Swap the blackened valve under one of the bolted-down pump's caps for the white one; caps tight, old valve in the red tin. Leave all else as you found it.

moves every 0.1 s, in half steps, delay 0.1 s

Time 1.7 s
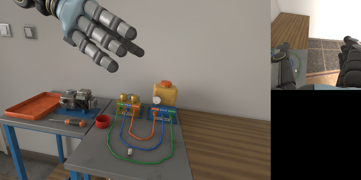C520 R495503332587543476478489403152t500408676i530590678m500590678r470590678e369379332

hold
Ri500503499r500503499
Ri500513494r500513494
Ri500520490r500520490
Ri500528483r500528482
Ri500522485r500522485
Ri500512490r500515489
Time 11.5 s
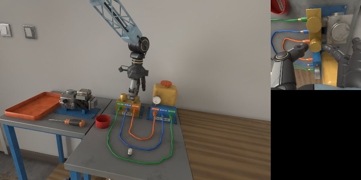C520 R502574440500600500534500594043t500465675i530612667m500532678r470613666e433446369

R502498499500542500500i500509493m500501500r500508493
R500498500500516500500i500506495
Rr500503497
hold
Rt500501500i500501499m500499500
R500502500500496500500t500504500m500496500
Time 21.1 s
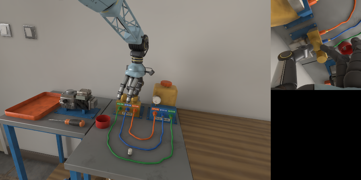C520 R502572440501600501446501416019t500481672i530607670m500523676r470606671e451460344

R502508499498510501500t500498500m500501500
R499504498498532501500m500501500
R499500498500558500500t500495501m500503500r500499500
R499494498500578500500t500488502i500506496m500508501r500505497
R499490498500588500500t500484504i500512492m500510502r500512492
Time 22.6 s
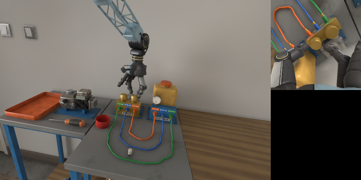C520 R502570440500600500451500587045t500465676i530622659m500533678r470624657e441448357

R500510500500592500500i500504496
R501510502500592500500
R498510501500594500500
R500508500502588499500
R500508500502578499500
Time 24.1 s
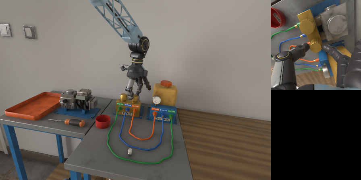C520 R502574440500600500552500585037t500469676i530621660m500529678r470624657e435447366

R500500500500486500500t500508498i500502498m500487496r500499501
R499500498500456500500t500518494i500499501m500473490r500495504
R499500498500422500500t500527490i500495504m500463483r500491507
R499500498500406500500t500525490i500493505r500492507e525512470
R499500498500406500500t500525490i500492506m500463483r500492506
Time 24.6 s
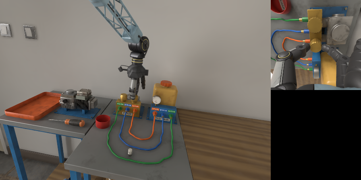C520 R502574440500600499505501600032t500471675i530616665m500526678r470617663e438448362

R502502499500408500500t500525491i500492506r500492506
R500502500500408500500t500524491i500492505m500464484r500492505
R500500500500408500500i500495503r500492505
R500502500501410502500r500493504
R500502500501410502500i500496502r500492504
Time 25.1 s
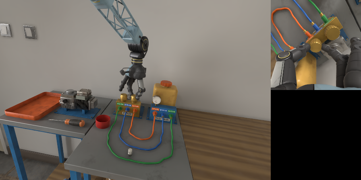C520 R502574440500600499435501576032t500471675i530606671m500526678r470607671e442450357

R500500500500410500500e521520475
R500500500500408500500t500523492i500495503r500494503
R500500500498408501500i500495502m500465485r500494503
R500500500498410501500
R500498500500410500500
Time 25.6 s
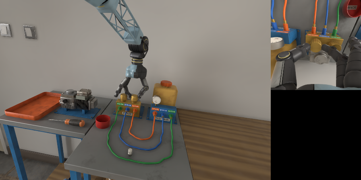C520 R502574440500600499400500493032t500471675i530599674m500526678r470596676e447456350

R500498500501410502500i500496502
R500498500501410502500i500496502e518522481
R498498501498412501500t500522492m500466485e526542466
R498498501500414500500e536562456
R500498500501438502500m500467486e528554462
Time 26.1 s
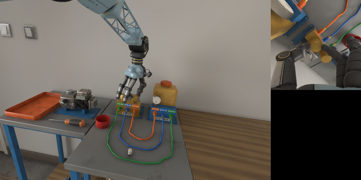C520 R502573440500600499437500422031t500471675i530595676m500526678r470595676e453465342

hold
R498498501500494500500t500521493m500468487
Rt500515495m500476491
Rt500506498i500502499m500484494r500501499
Rt500503499i500501500m500486495
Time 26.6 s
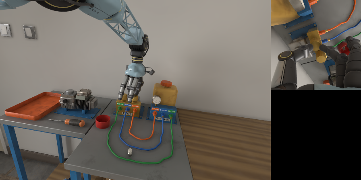C520 R502572440500600500448500415017t500480672i530596676m500521676r470595676e455467339

R500510500t500498501i500499500m500493498r500499500
R500508500t500496502m500497499
R501506502t500495502i500501499m500499500r500501500
Rt500494502i500505498m500501500r500505498
Ri500508496m500502500r500508496
Ri500510495r500509495
Rt500499502i500508495m500496500r500508496
R499504498500504500500t500499501i500508495m500498500r500508496
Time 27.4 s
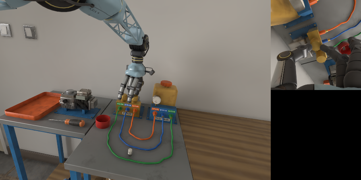C520 R502572440500600500448500415024t500476674i530603672m500523676r470603672e455467340

R499502498500506500500t500495501i500513492m500504501r500512492
R500502500500508500500t500490501i500514491m500510501r500515489
R500500500500510500500t500490501i500513490m500511501r500514489
R500498500500526500500t500492501i500509493m500508501r500510492
R499496498500550500500e496490508
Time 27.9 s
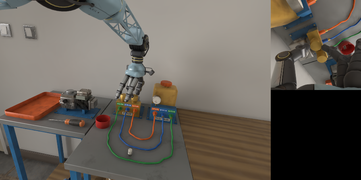C520 R502572440500600500442500419040t500468675i530620661m500531677r470621660e454466340

R498496501500572500500e485470520
R498494501500582500500t500499500
R498490501500586500500
R500496497500586500500
R500498500500586500500
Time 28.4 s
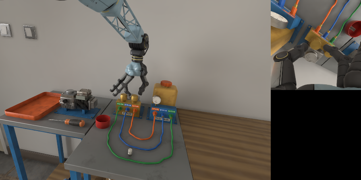C520 R502570440500600500406500467045t500465676i530625657m500533678r470625657e451460344

R498500501500588500500
R500498500500588500500
R500500500500588500500e487484516
R500500500500590500500
R498502501500590500500
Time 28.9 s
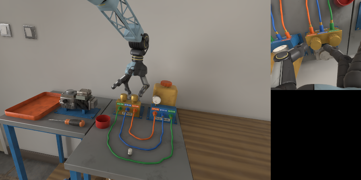C520 R502570440500600500416500554045t500465676i530625657m500533678r470625657e447454349

R498502501500590500500
R500504500500590500500e488490520
R500506500500590500500
R500510500500590500500
R498510501500590500500
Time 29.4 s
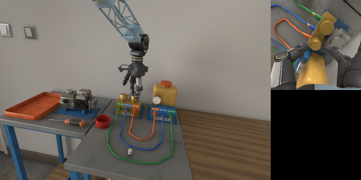C520 R502572440500600500484500599045t500465676i530625657m500533678r470625657e443450355

R498508501500588500500
R500506500499582498500e486494521
R502506499499572498500
R500506500500544500500
hold
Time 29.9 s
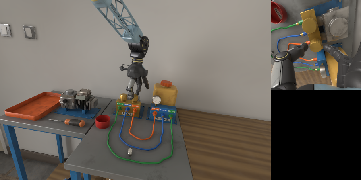C520 R502574440500600499554501584045t500465676i530625657m500533678r470625657e439449361

R500500500500502500500
hold
hold
R500498500500496500500t500501500m500499500
R500498500500494500500t500505500m500496500
R500500500500494500500
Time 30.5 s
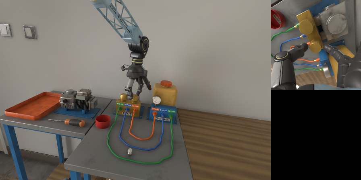C520 R502574440500600499555501584044t500465676i530625657m500533678r470625657e439449361

R499500498500494500500t500505500m500496500
R500500497500492500500t500505500m500496500
R502498499500484500500t500499500m500496500
R500500500500456500500t500504499i500499501m500493498r500499501
R500500500500426500500t500514495i500495504m500479492r500495504
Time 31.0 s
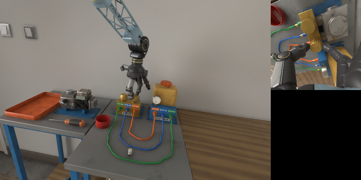C520 R502574440500600499545501589036t500469676i530625657m500529678r470625657e440449359

R499500498500412500500t500524491i500493506m500466485r500493506
R499500498500410500500t500526490i500493506m500463484r500493506
R500498500500410500500i500492506m500463484r500492506e521518472
R500500500501408502500i500492506r500492506
R500500497501410502500i500492506r500492506
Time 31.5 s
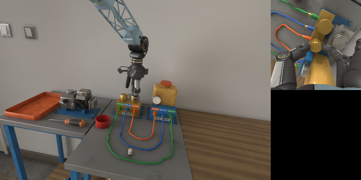C520 R502574440500600499466501594032t500471675i530615665m500527677r470615665e445453353

R502500499500410500500i500492505r500492505
R500500500500410500500i500492505r500492505
R500498500500410500500i500494504r500493504
R500498500500410500500i500493504r500493504e516520479
R500498500498410501500
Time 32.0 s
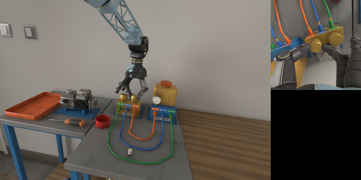C520 R502574440500600500411500546032t500472675i530605672m500527677r470605671e448456349

R500498500498412501500i500498501r500495503
R500498500500412500500i500498501r500496502
R499496498501412502500e516522479
R499496498500412503500e526546466
R500498500500412500500e536574453
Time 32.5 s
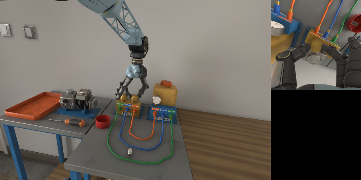C520 R502574440500600500406500466032t500472675i530600674m500526677r470598675e451462344

R500496500500408500500i500499500r500499500e537592450
R500496497500428500500e527578463
R502498499500464500500i500498500r500498500
Rt500518494i500497501m500471488
Rt500511496m500477490
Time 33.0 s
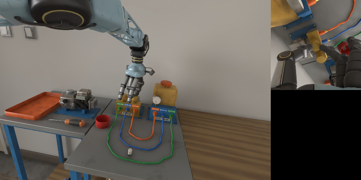C520 R502572439501600500447500415017t500480672i530597675m500520676r470595676e458478334

Rt500506498i500498501m500483493
R501510502t500502500i500498501m500490496r500499501
R501508502t500499501m500493498
R501506502t500498501m500495498
Rt500494502i500502499m500501500r500502499
Ri500506497r500507497
Rt500498502i500508496m500497500r500508496
R498506501i500508496r500508496
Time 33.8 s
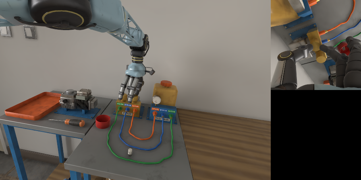C520 R502571440500600500447500415020t500479673i530598675m500522676r470598675e458478334

Rt500498502i500507496m500498500r500507496
R498504501498506501500t500493502i500512493m500503501r500513492
R498504501498508501500t500488502i500516489m500510501r500516489
R498502501500508500500t500486502i500516489m500512501r500516489
R498498501500522500500t500488502i500512490m500510501r500512490
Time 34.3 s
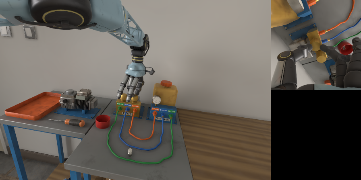C520 R502572440500600499445500417030t500473675i530615665m500526677r470615665e458478335

R498496501500546500500t500493501i500507494m500505501r500507494e498496501
R497496503500568500500t500497500e492472512
R497496500500584500500e477430529
R497492500500592500500e462402546
R500492500500592500500m500499500e463420543
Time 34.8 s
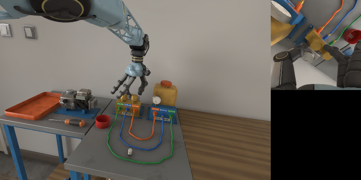C520 R502571440500600499413500451046t500464676i530621660m500534678r470624657e456470338

R503496500500588500500e476456527
R502500499500586500500t500501500
R499498498500586500500
R498498501500586500500
R500500500500588500500
